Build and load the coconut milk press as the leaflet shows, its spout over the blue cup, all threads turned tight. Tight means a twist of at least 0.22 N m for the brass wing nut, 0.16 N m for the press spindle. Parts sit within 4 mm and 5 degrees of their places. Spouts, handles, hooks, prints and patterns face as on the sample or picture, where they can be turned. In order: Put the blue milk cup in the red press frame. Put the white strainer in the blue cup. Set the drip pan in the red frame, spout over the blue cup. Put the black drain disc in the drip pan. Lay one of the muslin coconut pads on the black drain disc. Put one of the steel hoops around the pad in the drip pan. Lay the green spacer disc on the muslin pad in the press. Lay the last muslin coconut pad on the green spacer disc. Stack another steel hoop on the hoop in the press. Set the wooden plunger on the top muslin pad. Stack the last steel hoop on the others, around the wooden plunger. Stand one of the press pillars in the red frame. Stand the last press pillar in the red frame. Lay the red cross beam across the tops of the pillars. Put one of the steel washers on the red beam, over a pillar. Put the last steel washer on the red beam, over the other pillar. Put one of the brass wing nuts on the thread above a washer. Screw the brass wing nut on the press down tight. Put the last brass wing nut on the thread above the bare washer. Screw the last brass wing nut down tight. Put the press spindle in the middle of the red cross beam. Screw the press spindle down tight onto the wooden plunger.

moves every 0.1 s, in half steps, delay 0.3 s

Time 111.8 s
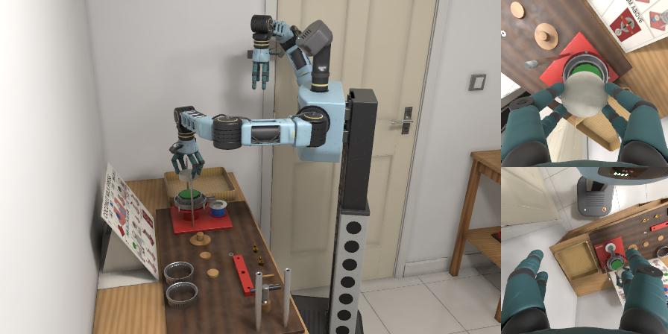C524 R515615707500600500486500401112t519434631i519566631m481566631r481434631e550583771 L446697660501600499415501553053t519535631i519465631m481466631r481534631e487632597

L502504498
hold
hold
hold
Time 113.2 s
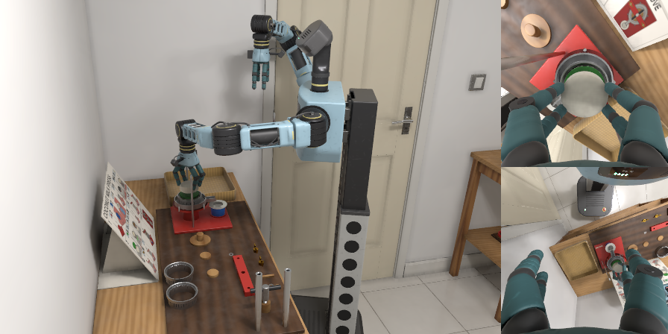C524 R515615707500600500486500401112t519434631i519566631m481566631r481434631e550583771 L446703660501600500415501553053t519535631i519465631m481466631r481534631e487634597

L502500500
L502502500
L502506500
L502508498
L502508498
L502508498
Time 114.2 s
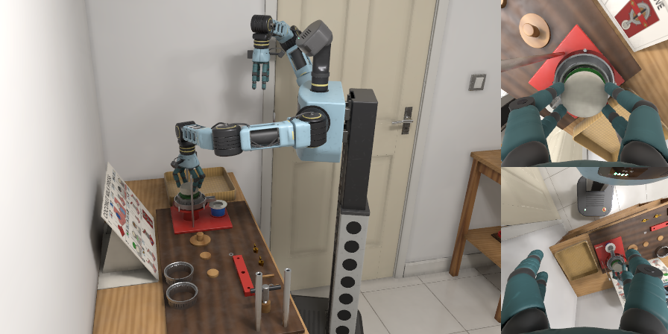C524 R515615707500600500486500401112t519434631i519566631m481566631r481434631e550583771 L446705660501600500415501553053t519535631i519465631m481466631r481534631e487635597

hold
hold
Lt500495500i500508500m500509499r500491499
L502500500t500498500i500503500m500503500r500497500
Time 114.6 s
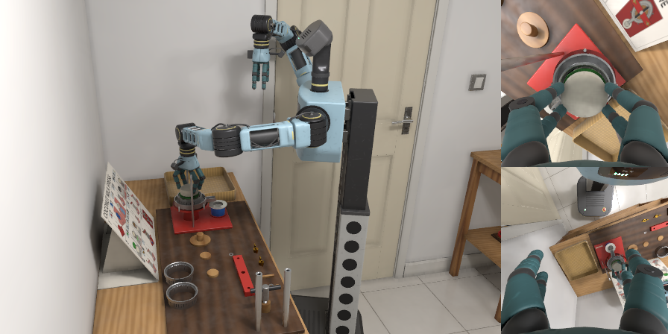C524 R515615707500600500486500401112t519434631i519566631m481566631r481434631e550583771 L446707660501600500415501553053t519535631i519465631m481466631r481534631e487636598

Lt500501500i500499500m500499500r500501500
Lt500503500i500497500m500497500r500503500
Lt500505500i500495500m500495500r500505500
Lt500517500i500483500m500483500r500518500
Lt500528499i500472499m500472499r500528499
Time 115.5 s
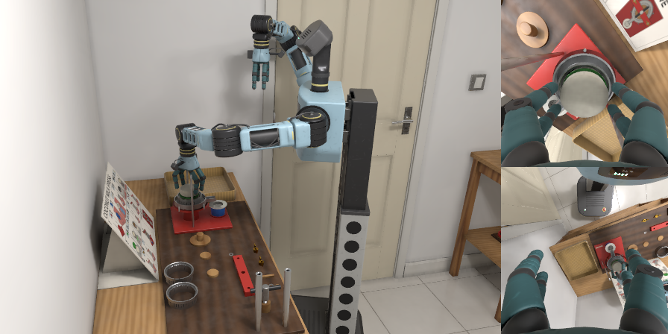C524 R515615707500600500486500401112t519434631i519566631m481566631r481434631e550583771 L446707660501600500415501553095t519556631i519445632m481446632r481554632e487636598

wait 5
L502496498
L502476498
L503450496
L501414490
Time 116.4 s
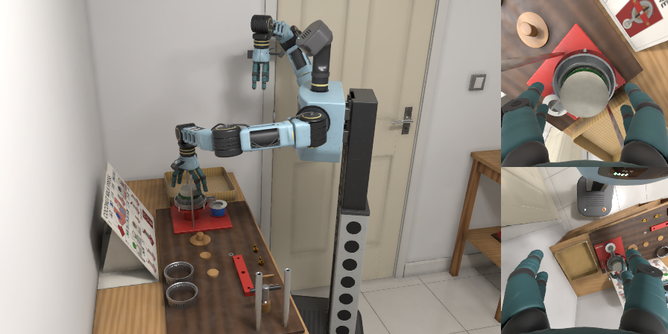C524 R515615707500600500486500401112t519434631i519566631m481566631r481434631e550583771 L446707660501600500415501553112t518564631i519435631m481436631r481565631e487636598

L502386484
L504370472
L503370462
L504398444
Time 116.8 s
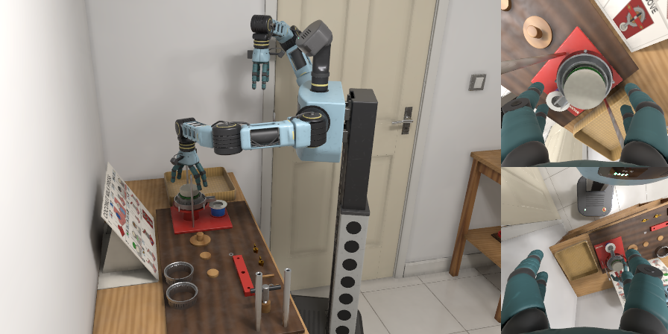C524 R515615707500600500486500401112t519434631i519566631m481566631r481434631e550583771 L446693659500600500415500553112t518564631i519435631m481436631r481565631e487630595

L504434426e521466446
L505482402e528490429
L504520381e538508414
L506554372
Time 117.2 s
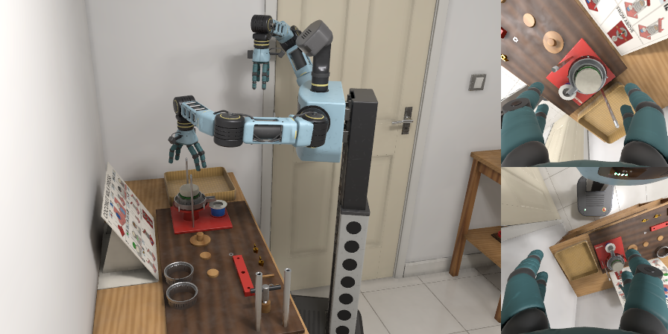C524 R515615707500600500486500401112t519434631i519566631m481566631r481434631e550583771 L446675652500600500415500553112t518564631i519435631m481436631r481565631e490622587

L506574370
L505584374
L505590376
L507590378500500502500
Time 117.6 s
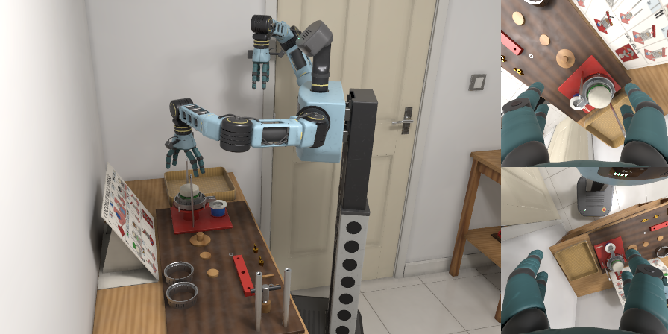C524 R515615707500600500486500401112t519434631i519566631m481566631r481434631e550583771 L446680631500600500415500553112t518564631i519435631m481436631r481565631e498625571

L507592378
L507590378
L507590378
L507590378
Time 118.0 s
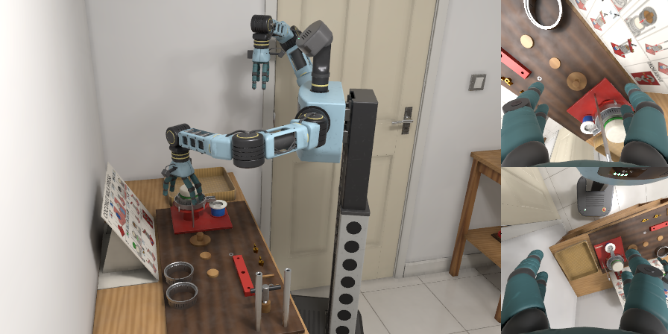C524 R515615707500600500486500401112t519434631i519566631m481566631r481434631e550583771 L446696608500600501415500553112t518564631i519435631m481436631r481565631e507631559

L504590379
L506586384e516516490
L505578394
L504562414
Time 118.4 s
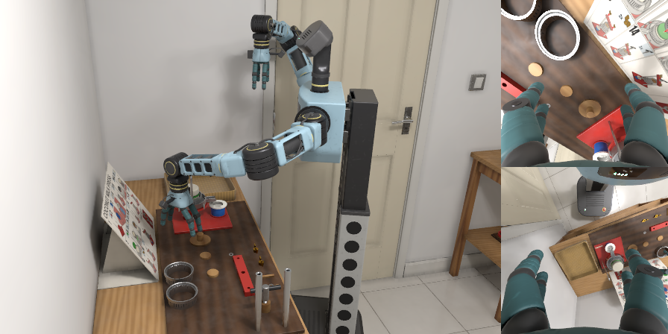C524 R515615706500600500486500401112t519434631i519566631m481566631r481434631e550583771 L447713586500600501415500553112t518564631i519435631m481436631r481565631e514636554

L503546438498502502500
L503524466
hold
hold
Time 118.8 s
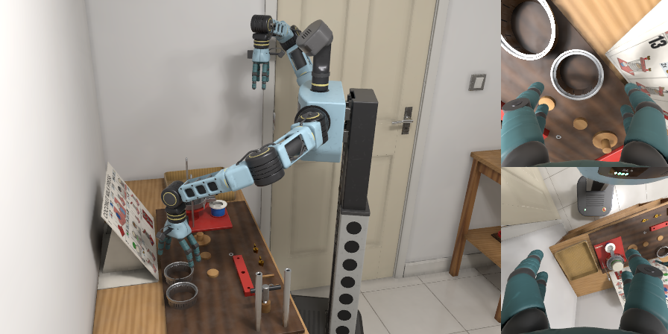C524 R515615706500600500486500401112t519434631i519566631m481566631r481434631e550583771 L447728566500600500415500553112t518564631i519435631m481436631r481565631e515639553

hold
hold
hold
hold
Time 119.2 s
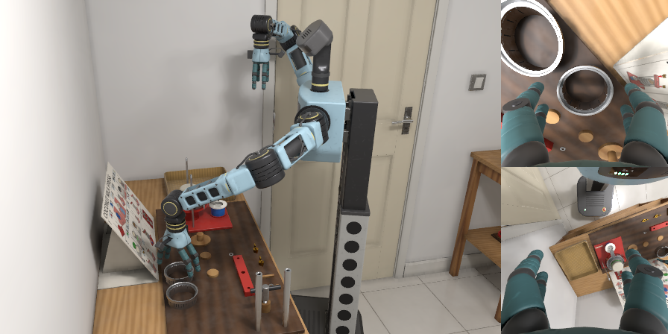C524 R515615706500600500486500401112t519434631i519566631m481566631r481434631e550583771 L447729564500600500416500554112t518564631i519435631m481436631r481565631e515639553

hold
hold
L501498504
hold
L501498504
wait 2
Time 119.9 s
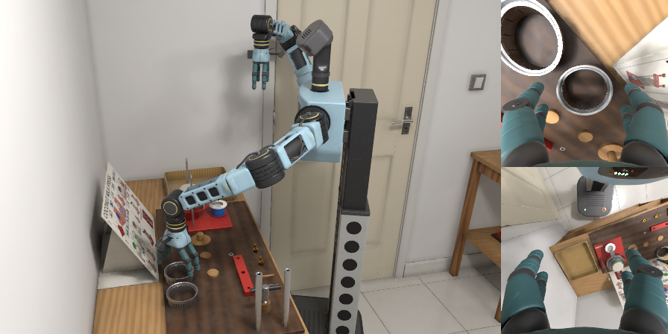C524 R515615706500600500486500401112t519434631i519566631m481566631r481434631e550583771 L447729564500600500416500554112t518564631i519435631m481436631r481565631e515639553

hold
L502506500t500495500i500506500m500505500r500495500
L502516500
L504524503t500495500i500506500r500495500
L504526503t500495500i500506500m500504500r500495500
L502520500t500495500i500506500m500504500r500495500
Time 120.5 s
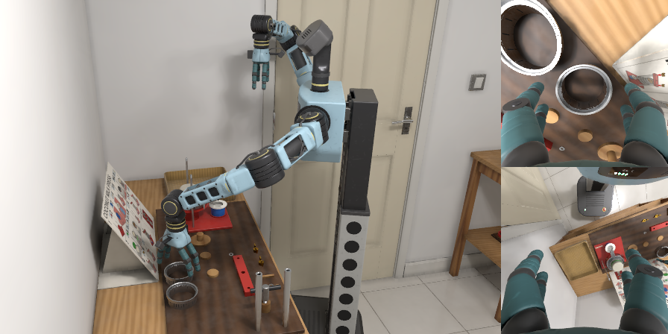C524 R515615706500600500486500401112t519434631i519566631m481566631r481434631e550583771 L447730564500600500416500554108t518562631i519438631m481438631r481563631e515640554

L502514500t500495500i500506500m500504500r500495500
L502506502t500495500i500506500m500504500r500495500
Lt500495500i500506500m500504500r500495500
Lt500495500i500506500m500504499r500495500
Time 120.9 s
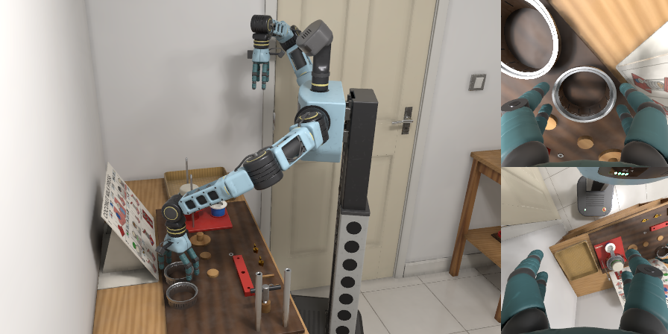C524 R515615706500600500486500401112t519434631i519566631m481566631r481434631e550583771 L447734564500600500416500554094t518555631i519445631m481443632r481556631e514642555

Lt500495500i500501500m500504499r500495500
Lt501500500m500504500r500495500
Lt500501500m500505500r500501500
Lt500496501i500508501m500506501r500496501
Lt500491501i500515501m500513501r500488501
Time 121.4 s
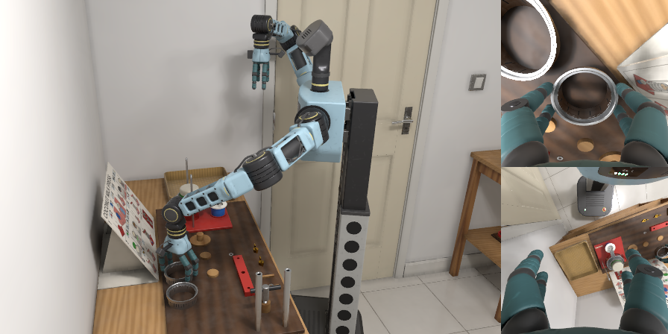C524 R515615706500600500486500401112t519434631i519566631m481566631r481434631e550583771 L447735565500600500416500554086t519551631i519448631m481449631r481550631e513642555

Lt500486500i500521500m500519500r500480500
Lr500480500
Lt500487500
Lm500519500
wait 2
L503478506
L502454516
L501426536
L500408559
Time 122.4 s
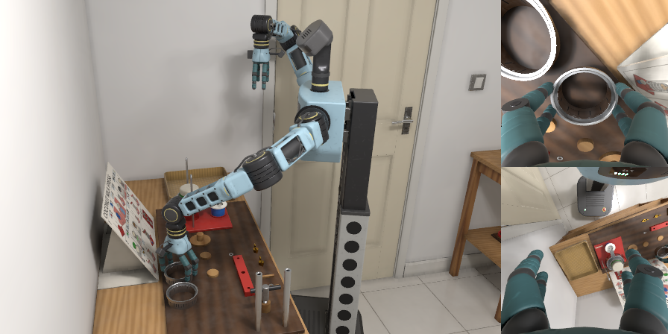C524 R515615706500600500486500401112t519434631i519566631m481566631r481434631e550583771 L447734565500600500416500554082t519549631i519450631m481451631r481549631e514642555

L501398581
L501394595
L500394603
L499394607
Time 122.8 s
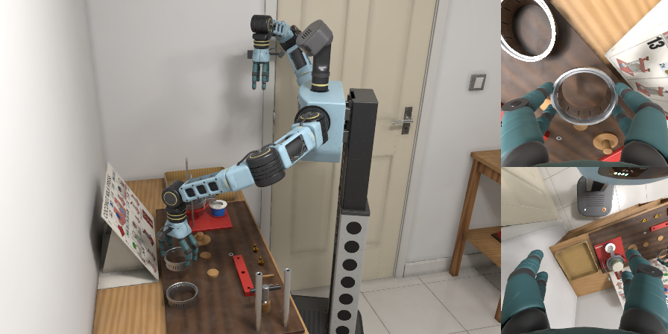C524 R515615706500600500486500401112t519434631i519566631m481566631r481434631e550583771 L447720574499600500416499554082t519549631i519450631m481451631r481549631e516637552

L499394607e467470522
L499396607e461468531
L499396607e457468536
L499396607e454466544
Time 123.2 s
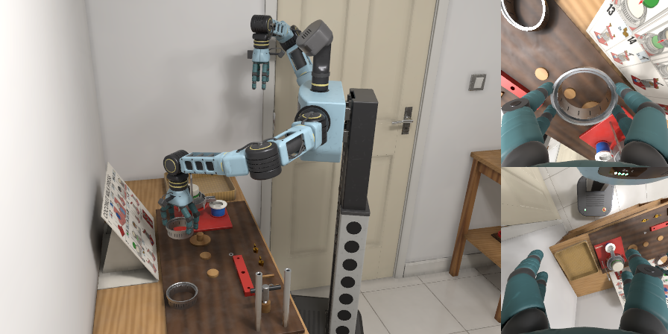C524 R515615706500600500486500401112t519434631i519566631m481566631r481434631e550583771 L447698594499600499416499554082t519549631i519450631m481451631r481549631e513632554

L501394607502498498500
L501398607
L500408615
L499424623
